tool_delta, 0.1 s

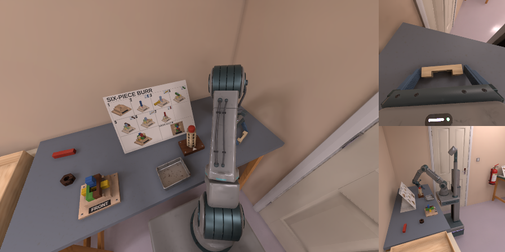R 302 619 527, 49 76 -43, -66 0 -75, 110. Base. Camera 635, 0 71 70, 100 0 0

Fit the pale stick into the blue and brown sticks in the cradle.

R504500499501477500500 B500500500
